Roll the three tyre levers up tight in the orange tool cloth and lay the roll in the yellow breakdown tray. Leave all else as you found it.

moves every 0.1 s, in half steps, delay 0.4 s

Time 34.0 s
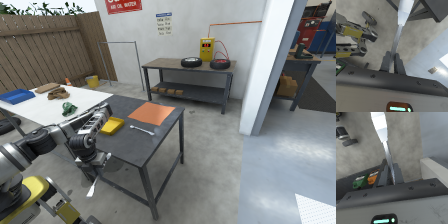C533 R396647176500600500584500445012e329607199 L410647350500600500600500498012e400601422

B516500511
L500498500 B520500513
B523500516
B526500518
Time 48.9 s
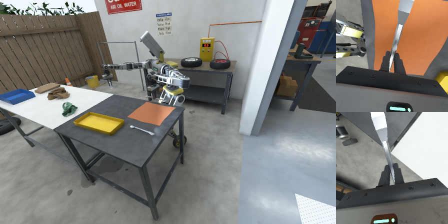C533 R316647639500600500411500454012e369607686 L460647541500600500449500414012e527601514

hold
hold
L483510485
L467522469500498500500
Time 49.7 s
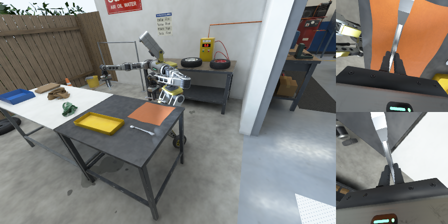C533 R315647636500600500412500452012e367607684 L457650536500600500451500413012e525602513

hold
hold
L500510500
L500524500
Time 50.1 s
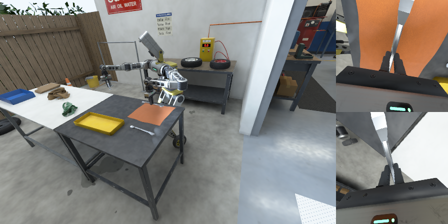C533 R315647636500600500412500452012e367607683 L451656532500600500454500411012e520604511

L500542500
L498554501500498500500
L498554501
L501548502
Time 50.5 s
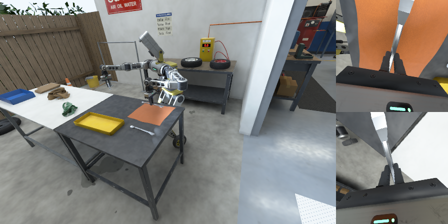C533 R315647636500600500412500452012e367607683 L451659532500600500454500411012e520605511

L501536502
L500522500
L499510498
L500506500500500500514
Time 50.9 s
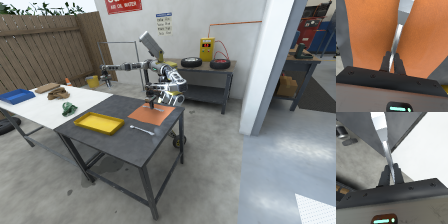C533 R315647636500600500412500452012e367607683 L451671532500600500454500411012e520607511

hold
hold
hold
hold
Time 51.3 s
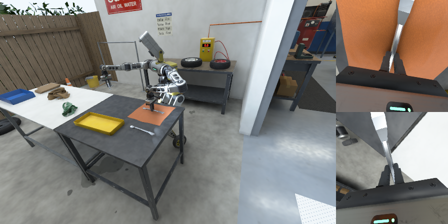C533 R315647636500600500412500452012e367607683 L451674532500600500454500411017e519608511

hold
R519498489 L500482500
R539498475500502500500 L500462500
R562498460 L499444496
R580498450500502500500 L497436485
R588500444500504500500e501500504 L493446461
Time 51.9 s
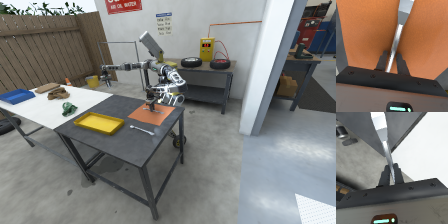C533 R316647635500600500412500452012e367608684 L451673532500600500454500411026e519608511

R589500443499504498500e498494494 L487464436500502500500
R589498443499504498500e498494487 L482482418
R589500443e497488478 L478492406
R588500444502502499500 L479496400
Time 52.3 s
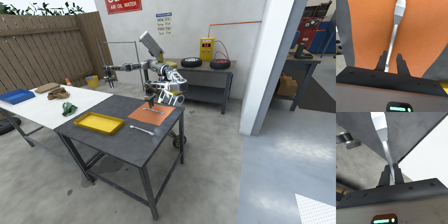C533 R332647625499600500411499454012e367609686 L450660528500600500454500411026e520605511

R588498444499504498500 L478496398498502501508
R588498444499504498500e499496457 L478496398e467494491
R588498444e500490451 L478496398
R589498443500504500500e501478446 L478496398498502501500
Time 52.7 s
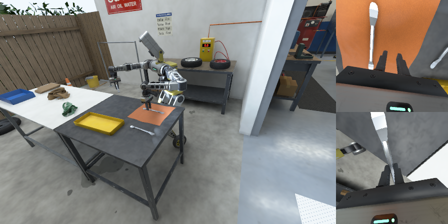C533 R352647612499600500410500456012e367608681 L446658508500600501453501412026e518605511

R587500442e505482443 L478498398
R587500442500504500500e509490435 L478496398
R588498444e514498429 L478496401497502499500
R588500444500504500500e519500426 L481498420
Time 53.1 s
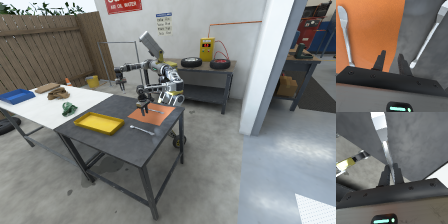C533 R374648598499600500409499459012e367606671 L441657483500600501452501412034e510605509

R585498446499504498500 L487496446
R568500458 L495500472
R547498470 L498500490
R523498484
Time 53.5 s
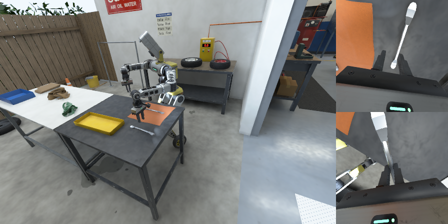C533 R390647587499600500408499462012e370604655 L437656466500600501451501413034e495604509

R507498495500502500500
hold
hold
hold
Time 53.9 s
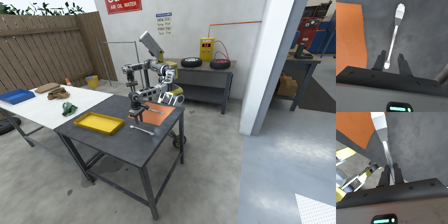C533 R401647580500600500407500462012e374604646 L436656462500600500451500413034e491604509

hold
R500500500 L500502500
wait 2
L498500501
hold
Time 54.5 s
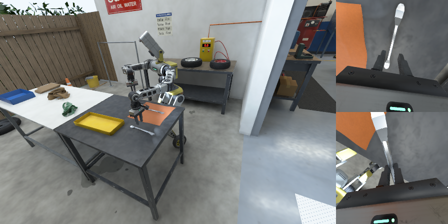C533 R401647580500600500407500463012e374604646 L436656462500600500451500413034e491604509

hold
L500516500
L500534500
L500556500
L500568500
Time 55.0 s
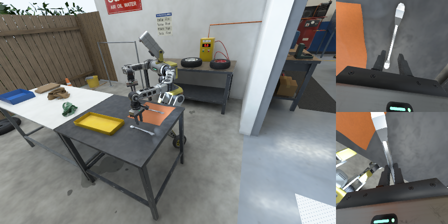C533 R401648580500600500407500463012e374604646 L436656462500600500451500413034e491604509

L500564500
L500548500
L502528499
L499514498
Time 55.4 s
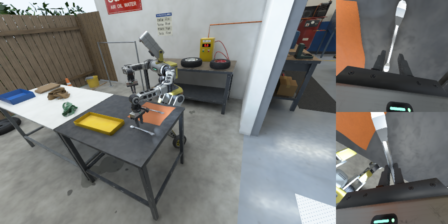C533 R401648580500600500407500463012e374604646 L436665462500600500451500413034e491608509

hold
L500502500
L500500500500498500466
hold
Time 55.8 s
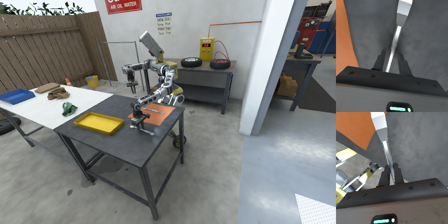C533 R401648580500600500407500463012e374604646 L436674462500600500451500413034e490611510

hold
hold
hold
hold
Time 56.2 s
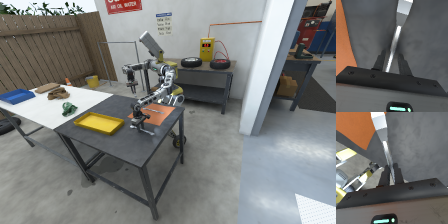C533 R401648580500600500407500463012e374604646 L436675462500600500452500412020e489611510

L500482500
L501464502
L502444503
L502434510
L507442531
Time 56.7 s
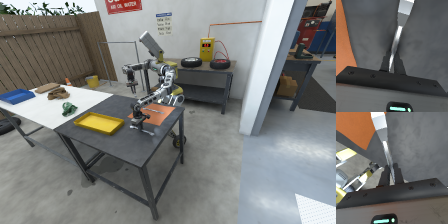C533 R401648580500600500407500463012e374604646 L436674462500600500452500412012e490611510

L510458554
L515476575
L517490591
L519496598502498499500
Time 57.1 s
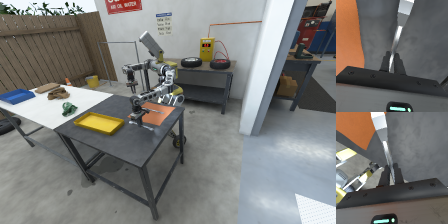C533 R401648580500600500407500463012e374604646 L437661465500600500452500412012e495607509

L519496598
L518496600
L518498600503498501500
L519498598
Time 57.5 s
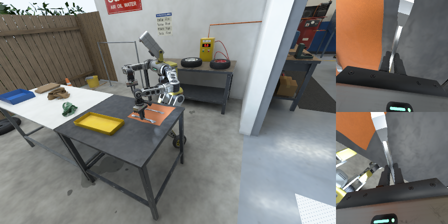C533 R401648580500600500407500463012e374604646 L440658484500600499452499412012e508606509

L519496598
L518496600e517492503
L517496595e508492502
L513498576502498499500
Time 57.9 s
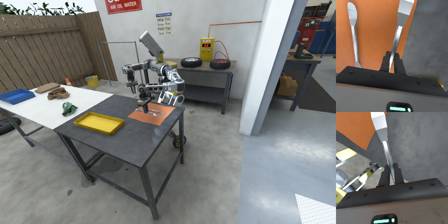C533 R401648580500600500407500463012e374604646 L444657505500600500453500411012e516605510

L510498554
L505498528
hold
hold
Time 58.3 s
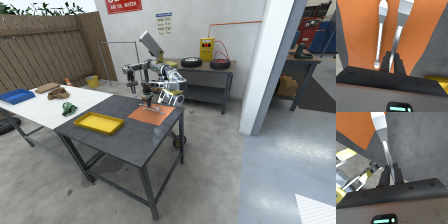C533 R401648580500600500407500463012e374605646 L448656526500600500454500411012e519604511

hold
L502514506
L505532511
L509550516
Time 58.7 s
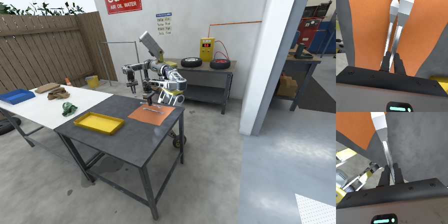C533 R401648580500600500407500463012e374604646 L449656528500600500454500411012e519604511

L510558518
L509548516
L505534511
L502518503
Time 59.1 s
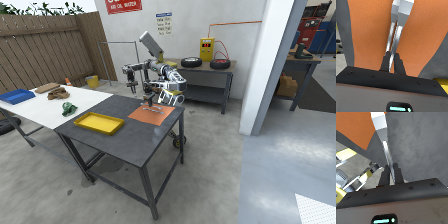C533 R401648580500600500407500463012e374604646 L450663530500600500454500411012e519606511

L500510500500500500514
hold
hold
hold
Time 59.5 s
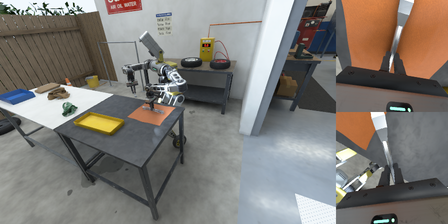C533 R401648580500600500407500463012e374604646 L451671532500600500454500411012e519608511

hold
hold
L500486500
L500468500
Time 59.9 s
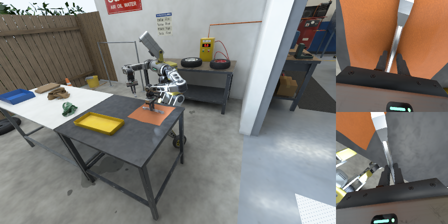C533 R401648580500600500407500463012e374604646 L451672532500600500454500411026e519608511

L501448494
L503438483
L504446461
L504460436
